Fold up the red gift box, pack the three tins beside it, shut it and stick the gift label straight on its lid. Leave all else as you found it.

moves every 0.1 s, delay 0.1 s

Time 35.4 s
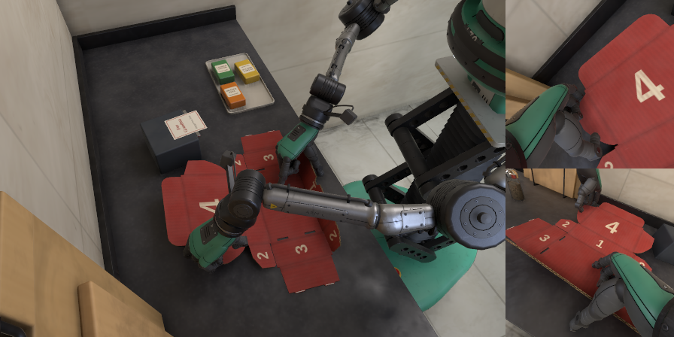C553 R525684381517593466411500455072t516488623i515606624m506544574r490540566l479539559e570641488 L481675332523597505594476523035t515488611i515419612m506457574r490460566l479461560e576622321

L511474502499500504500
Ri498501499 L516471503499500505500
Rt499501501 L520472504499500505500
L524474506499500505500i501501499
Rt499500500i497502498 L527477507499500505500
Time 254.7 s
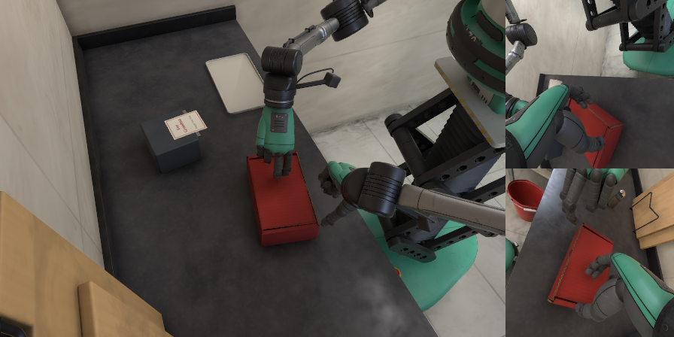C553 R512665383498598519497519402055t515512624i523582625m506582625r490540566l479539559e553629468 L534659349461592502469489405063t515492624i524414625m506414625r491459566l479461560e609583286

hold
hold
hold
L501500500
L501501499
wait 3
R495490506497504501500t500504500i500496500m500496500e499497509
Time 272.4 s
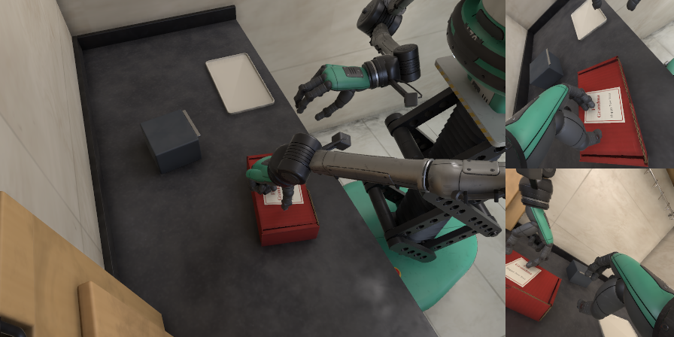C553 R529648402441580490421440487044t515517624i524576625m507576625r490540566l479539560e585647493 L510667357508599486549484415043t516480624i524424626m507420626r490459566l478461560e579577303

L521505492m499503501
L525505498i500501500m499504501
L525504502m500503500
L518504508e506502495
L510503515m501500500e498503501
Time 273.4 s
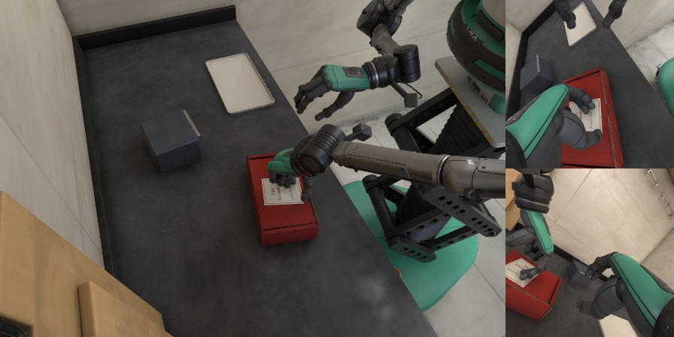C553 R529648402441580490421440487044t515517624i524576625m507576625r490540566l479539560e585647493 L518668366509598485549483415038t516480624i524426625m507428625r490459566l478461560e579576303

L488501491
L493501481m500495501
L498500476
L503491477i500501500m500497500
L507480479500499500500t499504500i500497500m499495500
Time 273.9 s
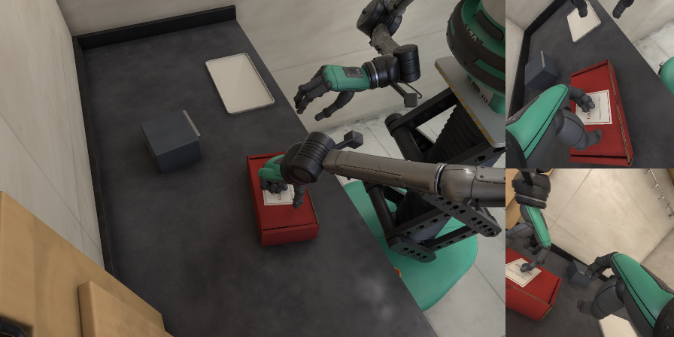C553 R529648402441580490421440487044t515517624i524576625m507576625r490540566l479539560e585647493 L515667358509599485549483415041t516480624i524425625m507423626r490459566l478461560e582578300

L514468474503495502500t499510500i500492500m500492499
L522463466505490504500m500494500
L528462462507488505500t500506500m500497500
L529464463507487505500
R500500500 L524470468506489504500m500501500
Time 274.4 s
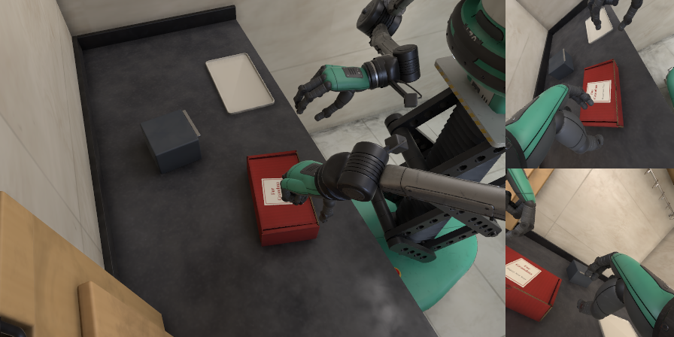C553 R529648402441580490421440487044t515517624i524576625m507576625r490540566l479539560e585647493 L526648341503600496564495423058t515490624i524417625m506416625r490459566l478461560e610577286

L518478476505492503500
L510488487
L504496496500498500500
hold
L500500500500500499500
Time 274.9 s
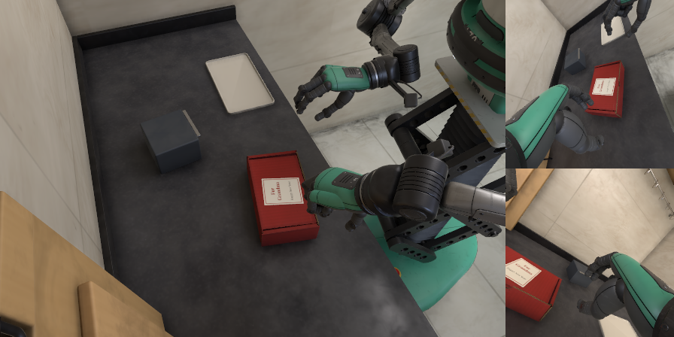C553 R529648402441580490421440487044t515517624i524576625m507576625r490540566l479539560e585647493 L531642335500600500570500428058t515490624i524417625m506417625r490459566l478461560e622581284

hold
hold
hold
hold
hold
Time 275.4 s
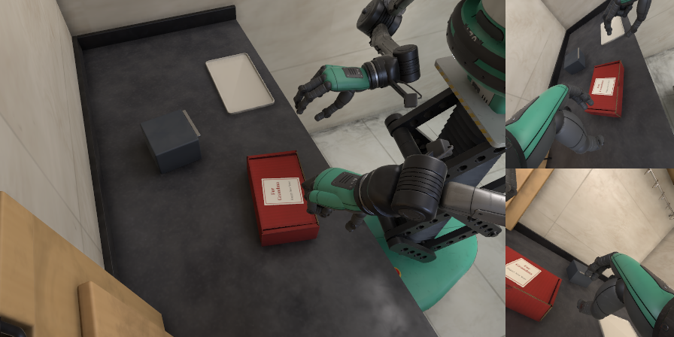C553 R529648402441580490421440487044t515517624i524576625m507576625r490540566l479539560e585647493 L531642335500600500569500428058t515490624i524417625m506417625r490459566l478461560e622581284

hold
hold
hold
hold
hold
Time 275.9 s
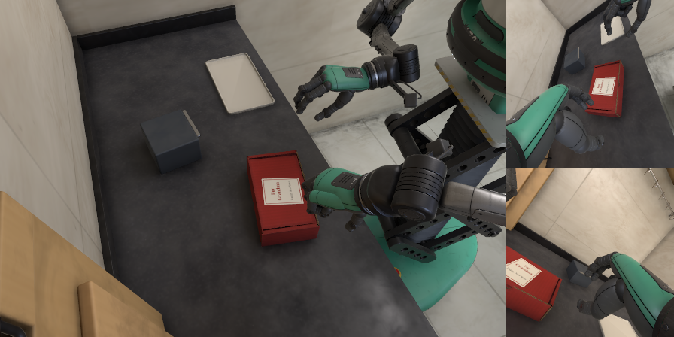C553 R529648402441580490421440487044t515517624i524576625m507576625r490540566l479539560e585647493 L531642335500600500569500428058t515490624i524417625m506417625r490459566l478461560e622581284

done
